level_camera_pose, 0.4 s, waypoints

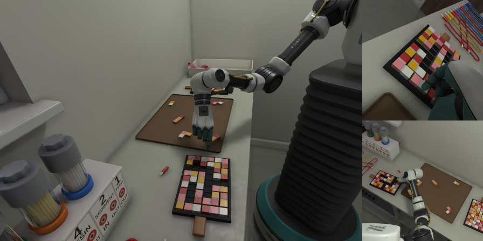R 71 466 586, 1 100 -1, -6 -1 -100, 39, tips 15 10 124, 15 83 125, 6 44 74, -10 40 66, -22 39 59. Base. Camera 526, -4 53 85, 100 7 0
R518617396501600499494499400039t500500500i500500500m500500500r500500500l500500500 B500500500

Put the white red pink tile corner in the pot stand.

R528613433501600499524499403039t499500500m500500499l501500500
